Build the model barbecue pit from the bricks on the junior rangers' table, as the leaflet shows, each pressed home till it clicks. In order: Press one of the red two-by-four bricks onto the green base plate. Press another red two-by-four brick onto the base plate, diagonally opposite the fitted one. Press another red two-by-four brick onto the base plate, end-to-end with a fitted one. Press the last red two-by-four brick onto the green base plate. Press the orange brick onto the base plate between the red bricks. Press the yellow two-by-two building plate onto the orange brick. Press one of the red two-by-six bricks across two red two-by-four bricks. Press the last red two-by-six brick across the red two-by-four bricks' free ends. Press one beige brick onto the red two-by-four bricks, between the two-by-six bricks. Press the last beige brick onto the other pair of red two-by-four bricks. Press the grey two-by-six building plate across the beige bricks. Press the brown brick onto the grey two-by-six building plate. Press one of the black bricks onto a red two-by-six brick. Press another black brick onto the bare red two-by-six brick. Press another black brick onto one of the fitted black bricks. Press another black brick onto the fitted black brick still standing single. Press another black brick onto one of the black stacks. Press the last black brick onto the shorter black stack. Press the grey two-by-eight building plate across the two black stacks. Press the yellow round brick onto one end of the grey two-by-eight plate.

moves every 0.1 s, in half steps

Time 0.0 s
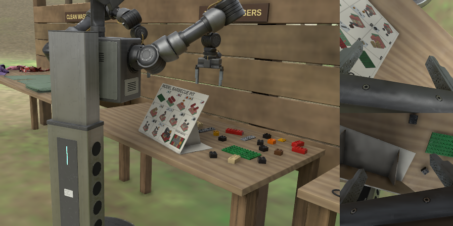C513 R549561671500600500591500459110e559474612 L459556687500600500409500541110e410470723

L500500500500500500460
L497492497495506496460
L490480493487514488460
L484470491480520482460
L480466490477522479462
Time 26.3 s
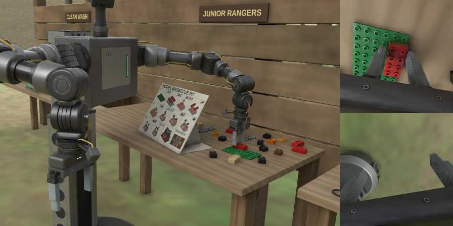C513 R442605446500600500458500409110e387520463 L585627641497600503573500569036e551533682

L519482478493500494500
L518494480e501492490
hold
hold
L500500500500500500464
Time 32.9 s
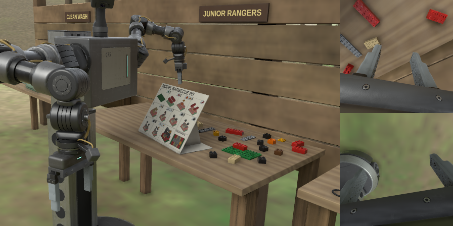C513 R442605446500600500458500409110e387520463 L515572768509600498504502600052e450488761

L470398516491434495500e453450470
L476418512491446495500e465450469
L483444508494462498500e479456473
L493472504e492474483
hold
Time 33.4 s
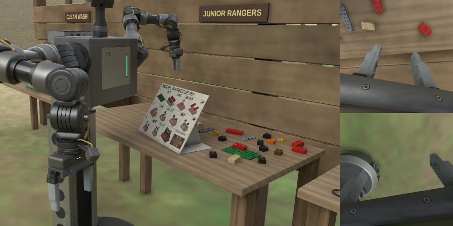C513 R442605446500600500458500409110e387520463 L510555770513599497465507593052e442478754

hold
hold
hold
hold
B496500500
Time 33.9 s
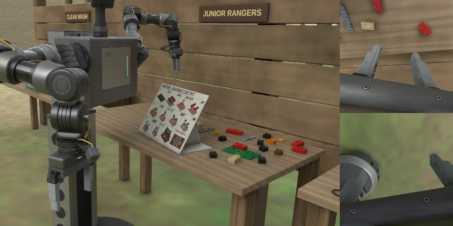C513 R442605446500600500458500409110e387520463 L510555771513599497465507593052e442478754

B484500500
B471500500
B466500500
B473500500
hold
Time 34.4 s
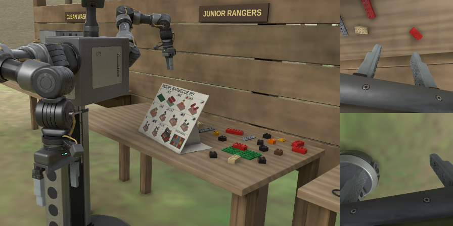C513 R430604452500600500458500409110e376520468 L498555776513599497465508593052e431478759

hold
hold
hold
hold
hold
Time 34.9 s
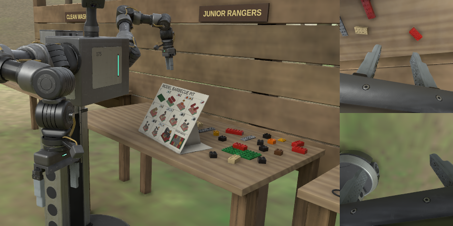C513 R431605451500600500458500409110e376520468 L499555776513599497465507593052e431478759

hold
hold
hold
hold
hold
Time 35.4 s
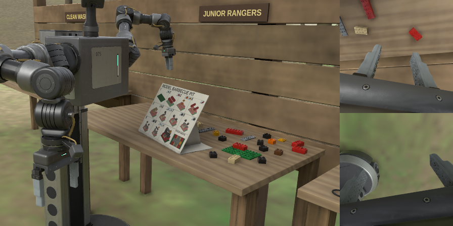C513 R431605451500600500458500409110e376520468 L499555776513599497465507593052e431478759

L504522509501522498500
L509548519502546499500
L514580531504574499500
L517600540507590498500
L518612545507602498500
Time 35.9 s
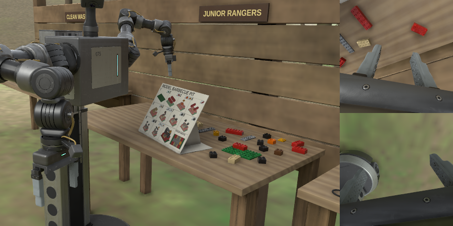C513 R431605451500600500458500409110e375520468 L501567781512599494505505600052e436483763

L518614547507606498500
L516612546509606498500
L516612546511606499500
L515614548513606499500
L515614548514606502500
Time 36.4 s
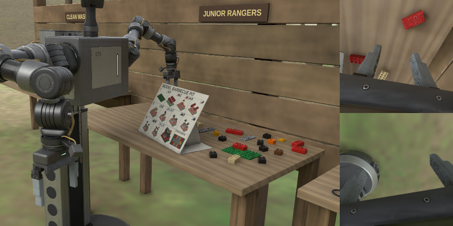C513 R431605451500600500458500409110e375520468 L505594791507599492579500561052e453493768

L517614549514606502500
L516608546513600504500
L512596539512586503500
L507574525510564503500
L504542514506538500500
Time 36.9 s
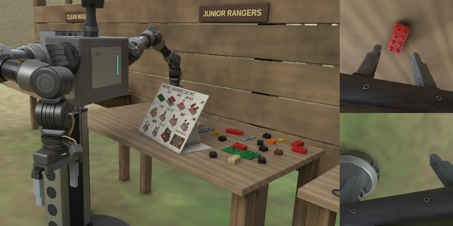C513 R431605452500600500458500409110e375520468 L508618801500600498600500492052e471506769

hold
hold
hold
L500500500
L502518501
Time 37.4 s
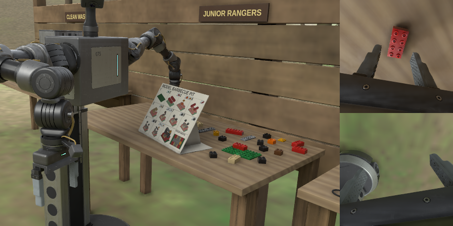C513 R431605451500600500458500409110e375520468 L508620802500600500599500485052e472507769

L502546499
L502560499500500500493
L502552499
L502532501
L500518500
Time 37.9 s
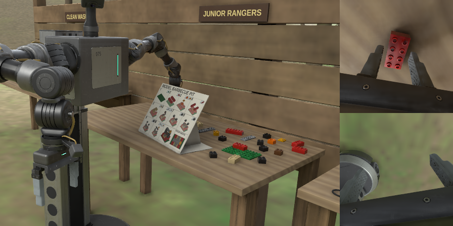C513 R431604452500600500458500409110e375520468 L509630802500600500599500485045e475515769

L500510500
L500506500
L500502500
hold
L500498500500500500460
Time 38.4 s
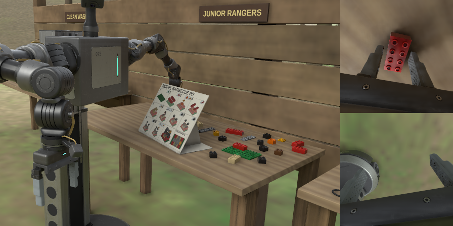C513 R431605452500600500458500409110e375520468 L509632802500600500599500485045e476516769

L500498500500500500460
L500500500500500500460
L500500500500500500460
L500500500500500500469
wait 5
L500474500
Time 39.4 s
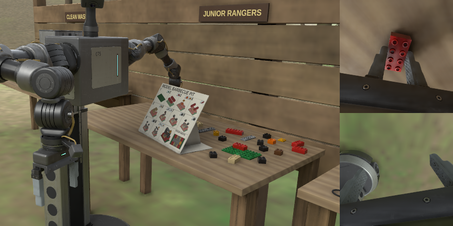C513 R431605451500600500458500409110e375520468 L509631802500600500599500485031e476516769

L500448500
L499426502
L498428499
L501452498
hold
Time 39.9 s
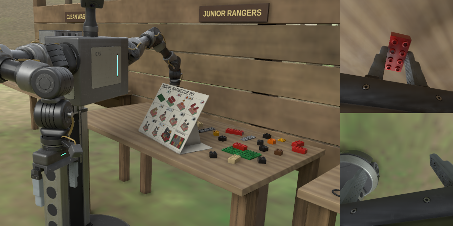C513 R431605451500600500458500409110e375520468 L508618802500600500599500485031e472506768

hold
hold
hold
R500496500 L498496499
R500486500e500486500 L498486499e498488501
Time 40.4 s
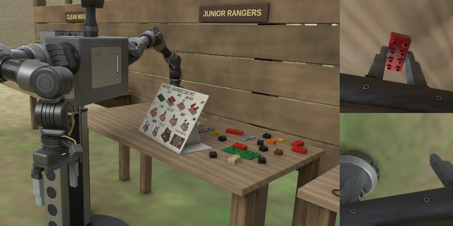C513 R431604452500600500458500409110e375520468 L509618801500600500599500485031e472506768

R500472500e500470500 L500470500e498472501
R500456500e500454500 L499454502e500456500
R498444499e498452499 L499444502e498448499
R500442500e498450499 L500442500e498446499
R500444500e500448500 L501444498e498446499
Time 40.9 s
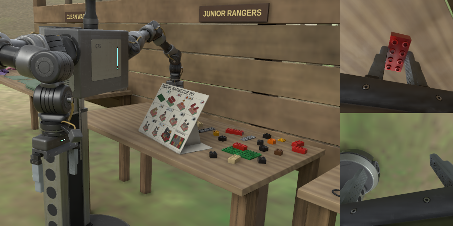C513 R431594451500600500458500409110e375511468 L509607802500600500599500485031e471496768

R500452500e500452500 L500450500e500452500
R500454500e500454500 L500454500e500454500
R500452500e500454500 L500452500e500452500
R500452500e500452500 L500452500e502452501
R500450500e500450500 L500450500e502452501
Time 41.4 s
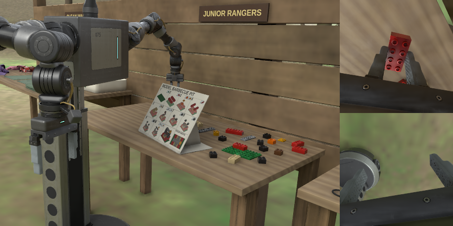C513 R431582452500600500458500409110e375499468 L509595802500600500599500485031e471484768

R500452500e500450500 L500452500e502452501
R500458500e502450501 L500458500e502456501
R500470500e502458499 L500470500e504466501
L500486500
hold
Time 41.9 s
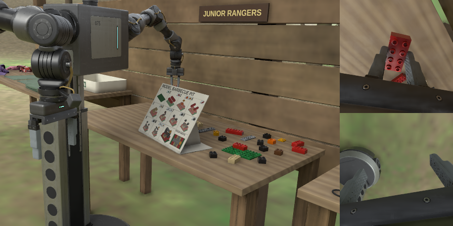C513 R431574452500600500458500409110e376489468 L509587802500600500599500485031e471476769

hold
hold
hold
R500498500
B505500500
B518500500
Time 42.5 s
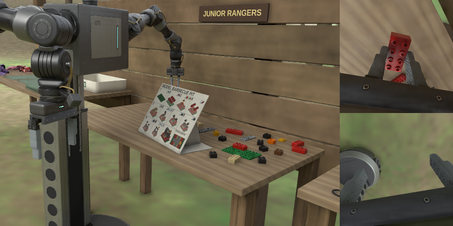C513 R431574451500600500458500409110e376489468 L509587801500600500599500485031e472476768

B535500500
B547500500
L512502493501500502500 B551500500
B545500500
L495498503 B532500500
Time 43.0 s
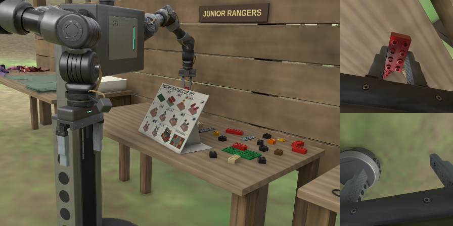C513 R452575442499600500458500409110e396489459 L530587792499600500599501485031e492476759

hold
hold
hold
hold
hold
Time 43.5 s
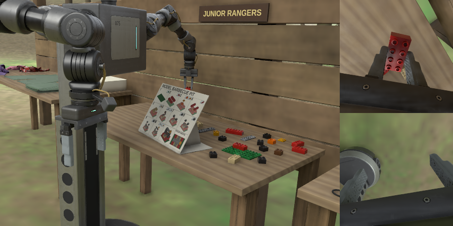C513 R453574441500600500458500409110e398489458 L530587792500600500599500485031e494476758

hold
hold
hold
hold
L500500500
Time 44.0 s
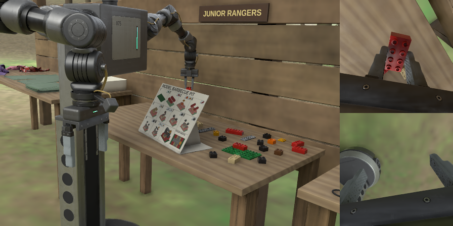C513 R453574441500600500458500409110e398489458 L531587791500600500599500485031e494476758

hold
hold
L504502485500498500500
L511506463500494500500
L520512431500490500500
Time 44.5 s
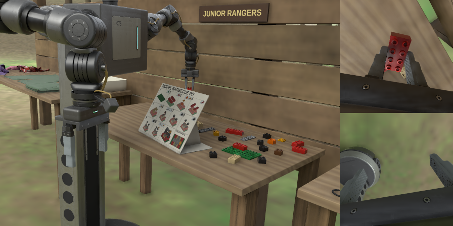C513 R454574441500600500458500409110e398489458 L532588789500600500599500486031e494475758

L530516404500486500500
L535520387500484500500
L538522382500484500500
L536522381498484499500
L536522381498482499500
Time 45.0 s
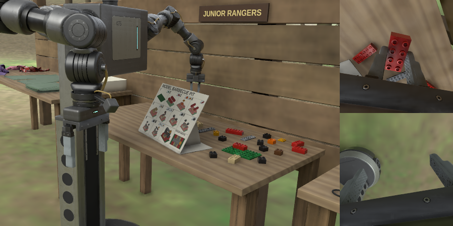C513 R454574441500600500458500409110e398489458 L540592764500600500600500498031e497478758

L536522381498482499500
L536522381500482500500
L536522381500484500500
L538522382500484500500
L536522381500484500500
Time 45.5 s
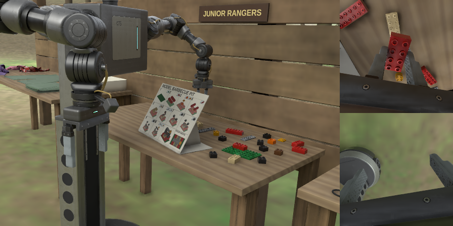C513 R454574441500600500458500409110e398489458 L549597736500600500599500513031e506489756

L536522381500482500500
L536522381500482500500
L538522382500482500500
L536522381500484500500
L536522381500484500500
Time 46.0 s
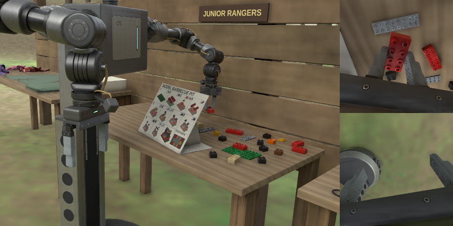C513 R454574441500600500458500409110e398489458 L558602708500600500596500527031e520508748

L536522381500484500500e572568431
L536522381500482500500e577552420
L536522381500482500500e579532414
L536520383500482500500e579518408
L536522381500484500500e576512401
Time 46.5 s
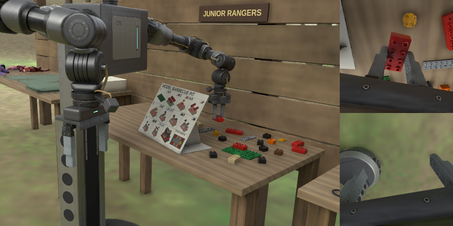C513 R454574441500600500458500409110e398489458 L567608681500600500592500540031e538519729

L536520381500484500500e574502394
L536520383500484500500e570494389
L538520384500482500500e557504389
L536520383500482500500e545516388
L534522381500482500500e535526385
